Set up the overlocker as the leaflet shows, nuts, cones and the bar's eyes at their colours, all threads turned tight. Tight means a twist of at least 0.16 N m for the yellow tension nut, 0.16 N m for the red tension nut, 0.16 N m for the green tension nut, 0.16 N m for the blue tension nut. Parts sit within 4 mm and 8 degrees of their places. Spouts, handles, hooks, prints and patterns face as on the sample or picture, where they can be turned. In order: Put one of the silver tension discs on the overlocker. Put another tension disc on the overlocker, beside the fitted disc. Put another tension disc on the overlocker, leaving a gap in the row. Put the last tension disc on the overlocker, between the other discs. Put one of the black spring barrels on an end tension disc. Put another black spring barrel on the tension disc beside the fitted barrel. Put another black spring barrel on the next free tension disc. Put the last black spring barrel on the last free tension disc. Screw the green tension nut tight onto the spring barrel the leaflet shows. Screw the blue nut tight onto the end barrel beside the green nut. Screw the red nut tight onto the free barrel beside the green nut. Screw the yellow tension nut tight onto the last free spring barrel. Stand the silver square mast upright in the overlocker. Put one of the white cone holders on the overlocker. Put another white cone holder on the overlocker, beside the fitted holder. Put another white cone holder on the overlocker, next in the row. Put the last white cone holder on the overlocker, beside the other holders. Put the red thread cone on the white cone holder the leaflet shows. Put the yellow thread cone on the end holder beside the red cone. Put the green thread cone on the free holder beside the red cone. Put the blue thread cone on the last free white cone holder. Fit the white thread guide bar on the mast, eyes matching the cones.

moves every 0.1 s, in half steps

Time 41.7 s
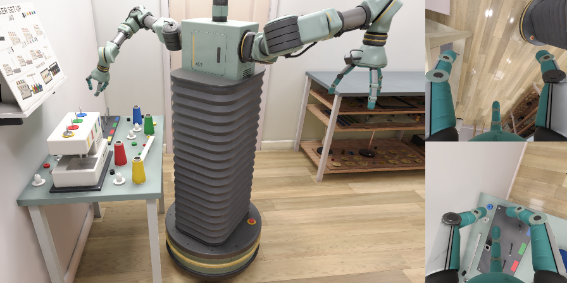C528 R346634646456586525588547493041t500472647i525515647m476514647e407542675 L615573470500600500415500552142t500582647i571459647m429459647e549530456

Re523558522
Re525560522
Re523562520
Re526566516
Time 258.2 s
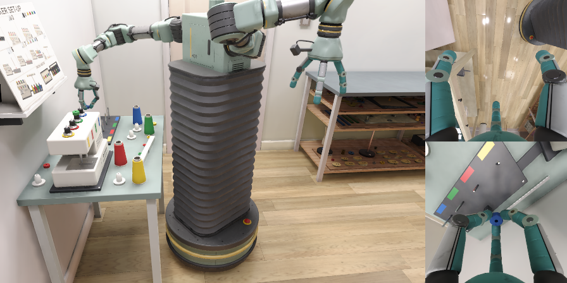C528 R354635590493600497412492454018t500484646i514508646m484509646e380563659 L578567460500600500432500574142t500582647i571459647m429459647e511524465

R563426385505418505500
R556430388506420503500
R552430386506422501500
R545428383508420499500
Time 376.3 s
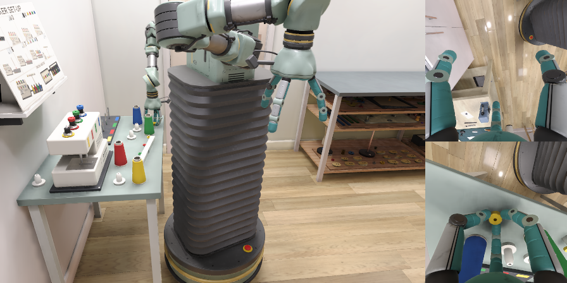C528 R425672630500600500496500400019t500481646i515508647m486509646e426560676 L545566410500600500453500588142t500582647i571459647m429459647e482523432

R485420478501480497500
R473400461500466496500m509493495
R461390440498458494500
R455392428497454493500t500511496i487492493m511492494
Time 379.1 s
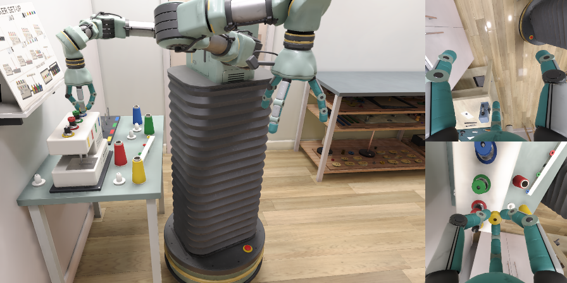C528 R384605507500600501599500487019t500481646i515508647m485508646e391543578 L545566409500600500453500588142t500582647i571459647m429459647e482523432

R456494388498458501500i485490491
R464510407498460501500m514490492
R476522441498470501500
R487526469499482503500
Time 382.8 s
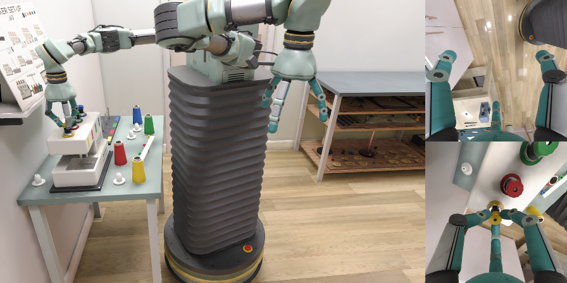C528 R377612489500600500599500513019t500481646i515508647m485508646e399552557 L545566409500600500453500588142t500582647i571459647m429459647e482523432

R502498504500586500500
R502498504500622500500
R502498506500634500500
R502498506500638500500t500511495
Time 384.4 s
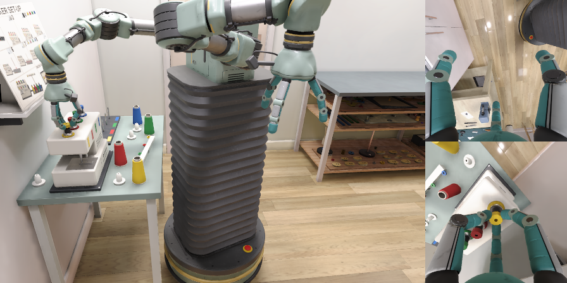C528 R377613489500600500404500472019t500483646i515509647m485509646e401537554 L545566409500600500453500588142t500582647i571459647m429459647e482522432

R505498507500636500500e500516496
R505498507500636500500e503510490
R507498506500638500500e503508492
R507498506500638500500i484489491
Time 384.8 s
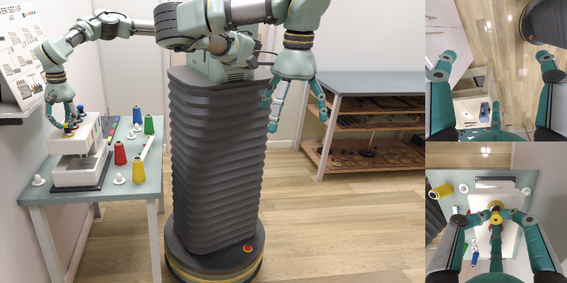C528 R377613489500600500412500547018t500482646i516508647m486509646e401538554 L545566409500600500453500588142t500582647i571459647m429459647e482522432

R507498506500630500500
R506498504500594500500
R506498504500552500500i483491490m512488492
hold
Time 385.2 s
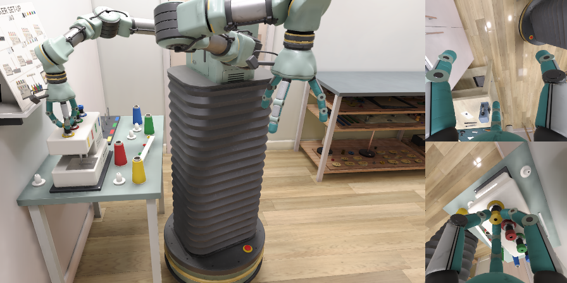C528 R377613489500600500446500584018t500482646i516508647m486509646e402536554 L545566409500600500453500588142t500582647i571459647m429459647e482523432

hold
hold
hold
Rt500507497i491495496m506494497
R506498504499488498500t500501500i500500501m501500500
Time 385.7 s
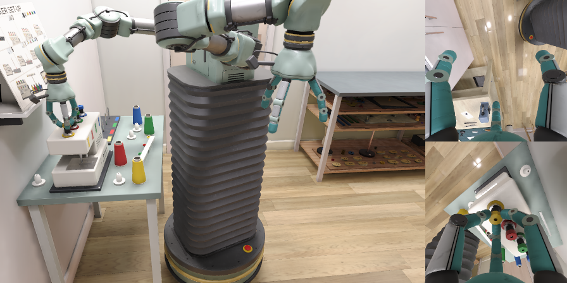C528 R377613489500600500447500585019t500481646i516508647m486509646e402536554 L545566409500600500453500588142t500582647i571459647m429459647e482523432

R506498504499450498500t500498500i501501500m499501500
R506498504499406498500t500497500i502501500m498501500
R506500504500372500500t500497499i502501499m497501499
R503498503500358500500
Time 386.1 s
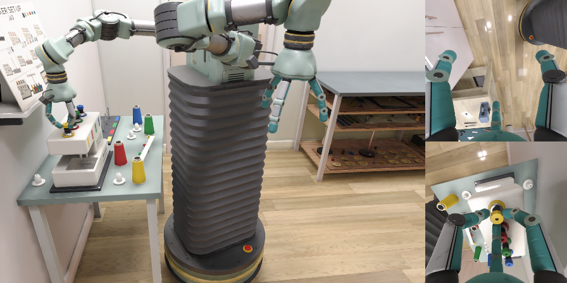C528 R377613489500600500413500549025t500478646i519511647m484510646e401538555 L545566410500600500453500588142t500582647i571459647m429459647e482523432

R502498504500356500500m498501500
R501496502500356500500t500501500i501499499e499532498
R502498504500354500500t500501500
R502498504500354500500m499501500
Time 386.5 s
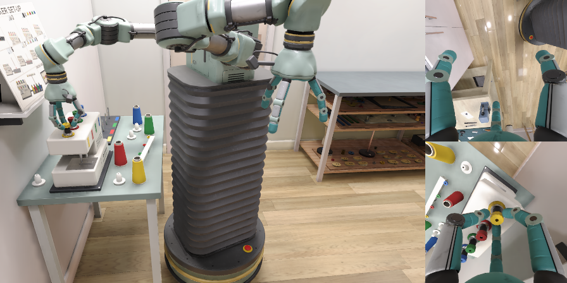C528 R377613489500600500405500469026t500478646i519510646m483511646e400543556 L545566409500600500453500588142t500582647i571459647m429459647e482523432

R502498504500354500500t500499500i501501500m498501500
R502498504500354500500m498501500
R502498504500354500500
R500498504500354500500t500499500
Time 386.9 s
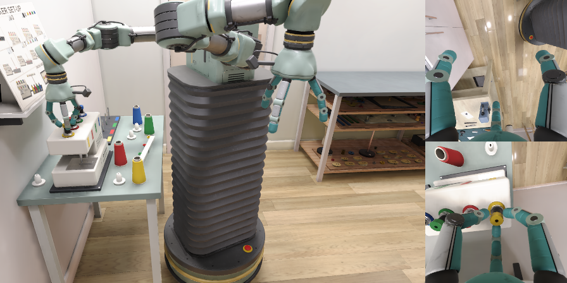C528 R377613489500600500458500409029t500477646i520511646m481512646e399548557 L545566409500600500453500588142t500582647i571459647m429459647e482523432

R502498504500354500500t500499501e504524494
R502496504500354500500
R502496504500354500500
R501496502500354500500
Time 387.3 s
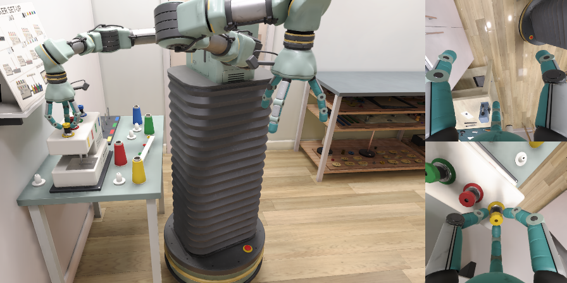C528 R377613489500600500538500408030t500476647i520511646m480512646e399552557 L545566409500600500453500588142t500582647i571459647m429459647e482523432

R501498502500356500500
R501498502500354500500
R502498504500354500500
R502498504500354500500
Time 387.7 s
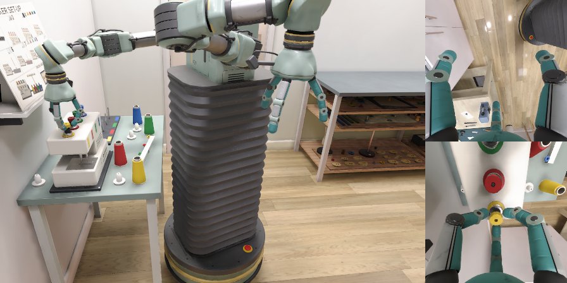C528 R377613489500600500594500465030t500476647i520511646m480512646e399556556 L545566409500600500453500588142t500582647i571459647m429459647e482523432

R502498504500354500500
R502498504500362500500
R502496504500400500500
hold
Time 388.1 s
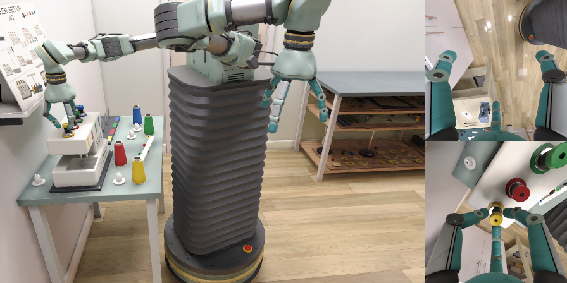C528 R377613489500600500594500534030t500476647i520511646m480512646e400560556 L545566409500600500453500588142t500582647i571459647m429459647e482523432

hold
hold
hold
Rt500504500i497499500m503498500
Rt500505500i496498500m503497500
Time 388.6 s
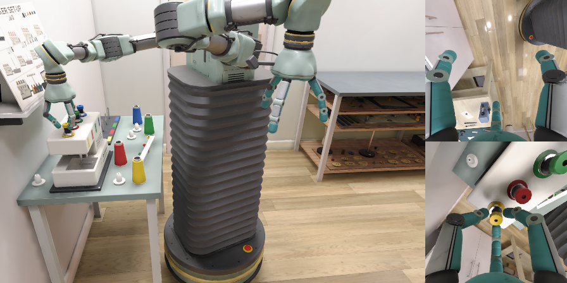C528 R377613489500600500592500538029t500477647i520511646m481512646e400560555 L545566409500600500453500588142t500582647i571459647m429459647e482523432

R502496506497502499500t500505500m503497500
R502496506497512499500t500505500i496498500m504497500
R502498506500548500500t500501500i496498500m499500500
R502498504500592500500i496498500
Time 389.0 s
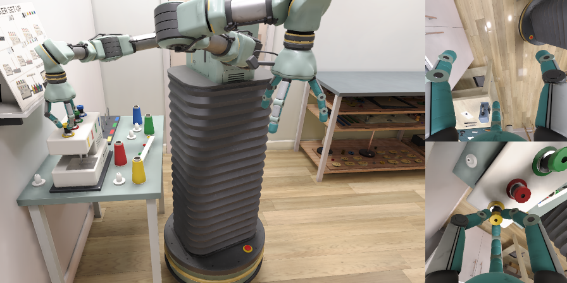C528 R377613489500600500595500531022t500481647i516509647m483510647e400560556 L545566409500600500453500588142t500582647i571459647m429459647e482523432

R502498504500626500500t500504498i497499498m504497498e500476494
R502498504500640500500t500510496i492496495m511494495
R502498504500644500500t500514494i486492492m516491492
R502496504500646500500t500515493i484491491m517490491
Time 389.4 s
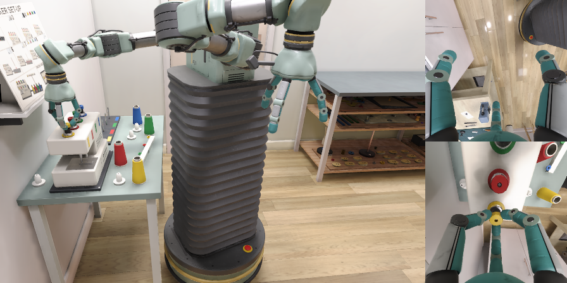C528 R377613489500600500592500460019t500483647i515509646m484509646e399556556 L545566409500600500453500588142t500582647i571459647m429459647e482523432

R504496505500646500500
R504496505500646500500t500513494
R503496503500646500500
R503496503500646500500i484490491
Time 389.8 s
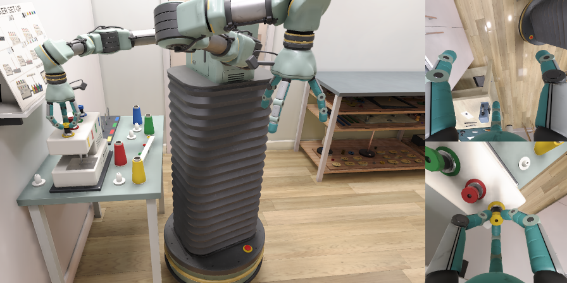C528 R377613489500600500533500405019t500483646i515509646m484509646e399553557 L545566409500600500453500588142t500582647i571459647m429459647e482523432

R503496503500646500500
R502496504498646501500e505474491 Le496506500
R502496504498646501500
R502496504500644500500
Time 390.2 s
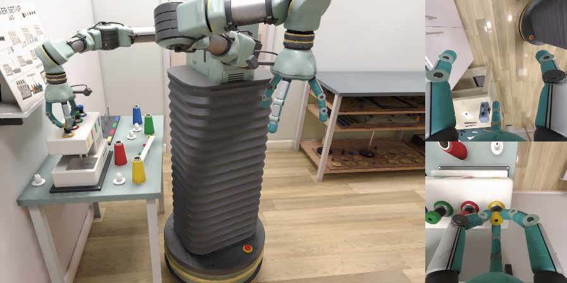C528 R377613489500600500453500412019t500483646i515508646m485509646e399548556 L545566409500600500453500588142t500582647i571459647m429459647e482523432

R502496504500644500500
R502496504500646500500
R502496504498646501500
R502496504498646501500e508474488
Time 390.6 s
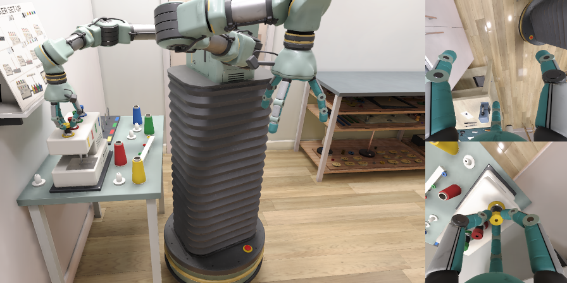C528 R377613489500600500403500474019t500483647i516508646m485509646e400544556 L545566409500600500453500588142t500582647i571459647m429459647e482523432

R502496504500646500500
R502496504500646500500
R502496504500646500500
R502496504500638500500
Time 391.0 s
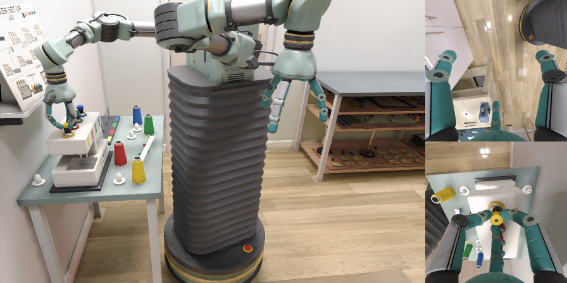C528 R377613489500600500415500553019t500483647i516508646m485509646e401539554 L545566409500600500453500588142t500582647i571459647m429459647e482523432

R502496504500600500500
hold
Rt500511495i486492493m512493494
Rt500509496i488493494m510494495
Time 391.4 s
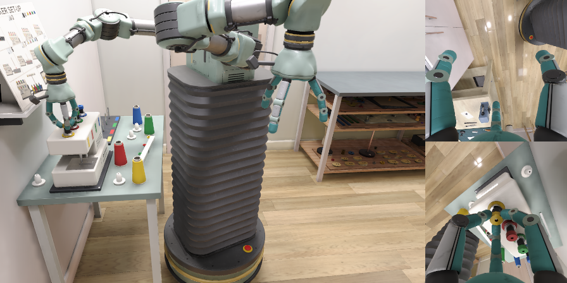C528 R377613489500600500446500584019t500483647i516508646m485509646e402537554 L545566409500600500453500588142t500582647i571459647m429459647e482523432

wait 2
Rt500505498i494496497m505497498
R502496506500490500500t500501500i499500500m501500500
R502498506500452500500t500499500i501501500m499501500e502510495
R502498506500408500500t500497500i502501500m498501500
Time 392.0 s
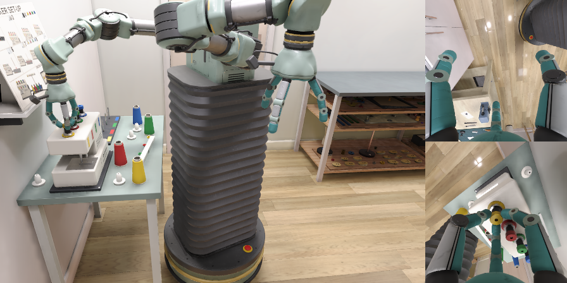C528 R377613489500600500441500581022t500481647i517509647m484510647e402538554 L545566409500600500453500588142t500582647i571459647m429459647e482523432

R502498504500374500500t500496499i503502499m497502499
R502498504500360500500i503501500
R502498504498356501500i503501500
R502498504498356501500t500499500i501500500
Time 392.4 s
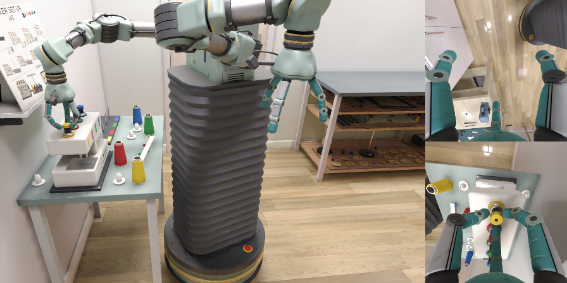C528 R377613489500600500402500520028t500478646i520511646m481511646e400542555 L545566409500600500453500588142t500582647i571459647m429459647e482523432

R502498504500354500500t500499500
R502498504500354500500i500501500m499500501e501530497
R502498504500354500500
R502498506500354500500
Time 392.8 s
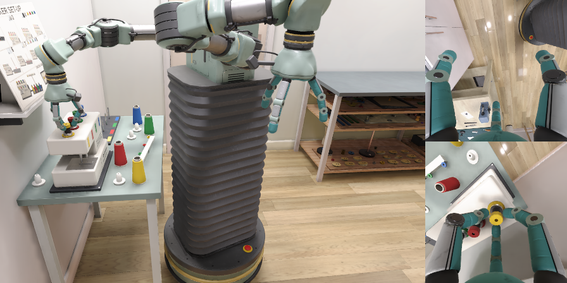C528 R377613489500600500419500442030t500477646i520511646m480512647e399546556 L545566409500600500453500588142t500582647i571459647m429459647e482523432

R502496504500354500500
R502496504500354500500
R502498504500356500500
R502498504500356500500
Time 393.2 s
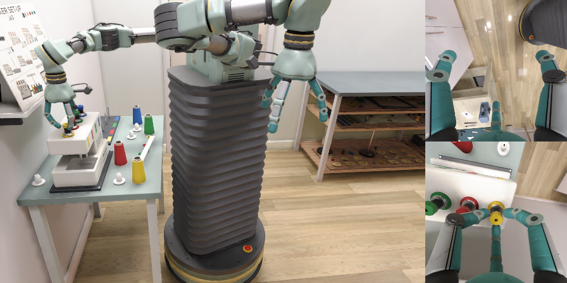C528 R377613489500600500488500401030t500477646i520512646m480512647e399551556 L545566409500600500453500588142t500582647i571459647m429459647e482523432

R502498504500354500500
R502496504500354500500e507522491
R503498503500354500500
R502498504498354501500
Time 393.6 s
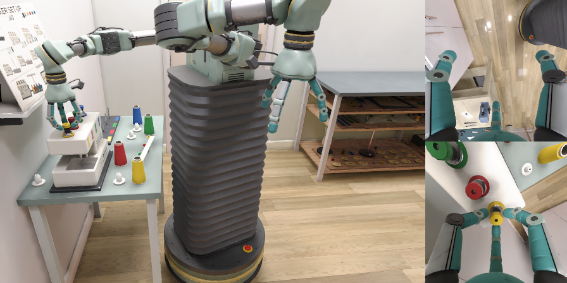C528 R377613489500600500564500423030t500477646i520512646m480512647e399555556 L545566409500600500453500588142t500582647i571459647m429459647e482523432

R502498504498354501500
R502496504498354501500
R502496506500354500500
R503496503500362500500
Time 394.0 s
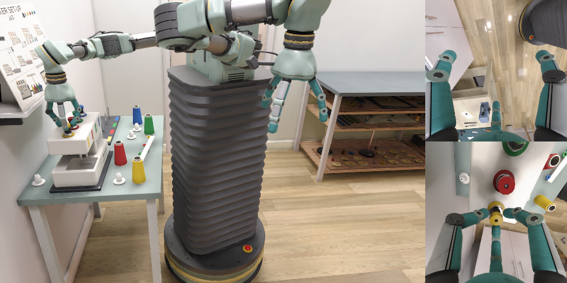C528 R377613489500600500600500495030t500477646i520512646m480512647e400559556 L545566410500600500453500588142t500582647i571459647m429459647e482523432

R502498504500400500500
R502498504
hold
hold
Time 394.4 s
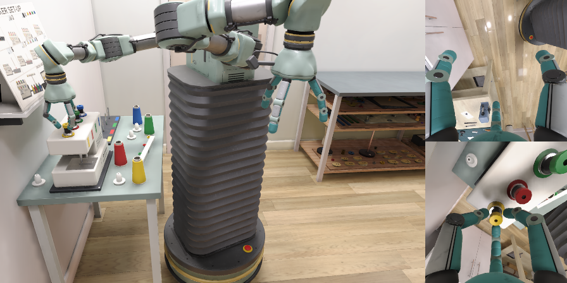C528 R377613489500600500593500538030t500477646i520512646m480512647e400561556 L545566409500600500453500588142t500582647i571459647m429459647e482523432

hold
Rt500504500i497498500m504498500
R503496503i496498500m505497500
R503496503500502500500t500504500
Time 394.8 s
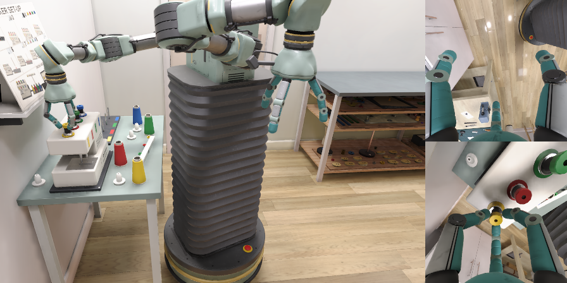C528 R377613489500600500593500538024t500480646i518510646m483510647e400561556 L545566409500600500453500588142t500582647i571459647m429459647e482523432

R503496503500510500500t500504500i496498500m505497500
R502496504500548500500t500499500i496498500m501500499
R502496504500592500500t500501500i499499500m502499499
R502498504500626500500t500505498i493496497m508495496e499476498
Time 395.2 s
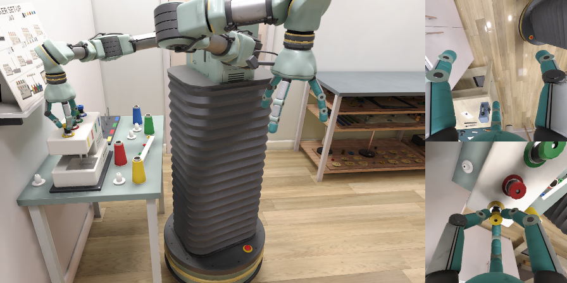C528 R377613489501600500600499509022t500480647i517509647m484510647e400560556 L545566410500600500453500588142t500582647i571459647m429459647e482523432

R502498504501640502500t500510496i489494494m513492494
R502498504501644502500t500511495i486493492m514491492
R502496504500646500500t500511495i485493492m515490492
R502496504498646501500t500512494i484493491m516489490
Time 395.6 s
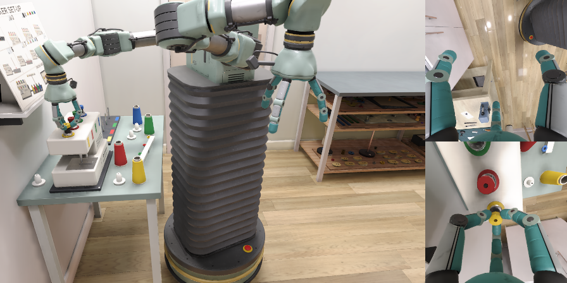C528 R377613489500600500575500434019t500482646i516508646m486509646e399555556 L545566409500600500453500588142t500582647i571459647m429459647e482523432

R500496504498646501500
R500496504500646500500
R502496504500646500500
R502496506500646500500
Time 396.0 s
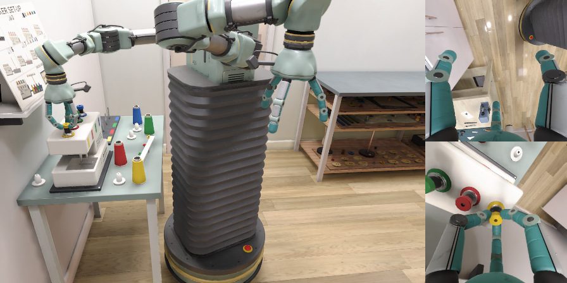C528 R377613489500600500503500400019t500482646i516508646m486510646e399552556 L545566409500600500453500588142t500582647i571459647m429459647e482523432

R502496506500646500500
R502496506500646500500e505472491 Le496506500
R502496506500646500500
R502496506500646500500
